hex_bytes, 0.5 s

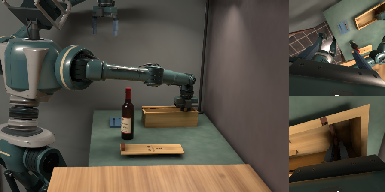R 226 617 1781, -1 100 0, 99 1 16, 18. L -181 191 1774, 0 100 0, 85 0 -53, 110. Base. Camera 1486, 1 27 96, 100 -3 0

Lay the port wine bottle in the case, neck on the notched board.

7F77FB59E7FE80F7F2D5F800800800800800800000800800800
